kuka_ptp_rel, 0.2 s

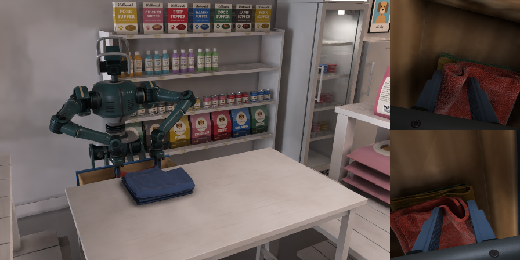R joints 82 32 -108 103 -96 72 -18, 392 -109 846, -11 0 -99, -99 -1 11, 37. L joints 97 28 -127 103 -86 57 -19, 397 128 845, -10 0 -100, 100 0 -10, 37. Torso joints 426. Base. Camera 2165 -516 1723, -84 43 -33, 45 89 1

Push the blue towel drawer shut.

R: PTP_REL {A1 -0.12, A2 0.11, A3 0.07, A4 0.38, A5 0.48, A6 0.22, A7 0.14}
R: GRIP(43.5)
L: PTP_REL {A1 -0.04, A2 0.19, A3 0.07, A4 0.34, A5 0.49, A6 0.26, A7 -0.14}
L: GRIP(43.6)
